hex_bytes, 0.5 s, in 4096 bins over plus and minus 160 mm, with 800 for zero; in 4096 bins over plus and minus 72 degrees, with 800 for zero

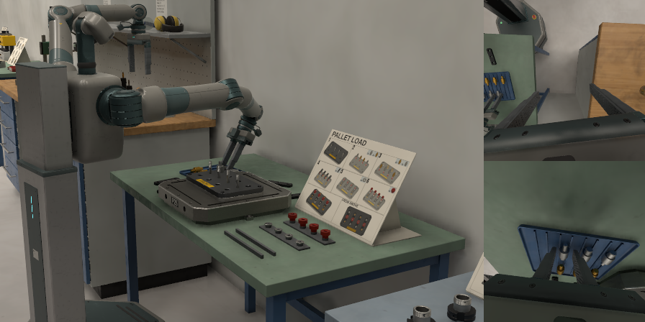R -67 674 2645, -43 85 -30, 57 0 -82, 42. L -462 309 2980, 0 100 0, -63 0 78, 128. Base. Camera 703, 0 24 97, 100 0 0

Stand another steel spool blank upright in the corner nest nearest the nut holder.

7CC8097C47F88067F5FF2800800800800800800000800800800
